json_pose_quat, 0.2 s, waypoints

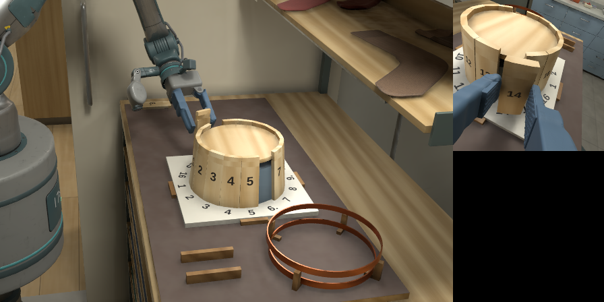R 478 137 117, 25 -81 -53, -96 -30 0, 37. Base. Camera 332 -1103 701, 16 87 -46, 99 -16 5
{"arm": {"position": [0.478, 0.137, 0.117], "rotation": [0.290, 0.703, -0.518, 0.391], "gripper": 0.037}, "base": [0.000, 0.000, 0.000]}

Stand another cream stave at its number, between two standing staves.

{"arm": {"position": [0.487, 0.139, 0.109], "rotation": [0.297, 0.692, -0.504, 0.423], "gripper": 0.027}}
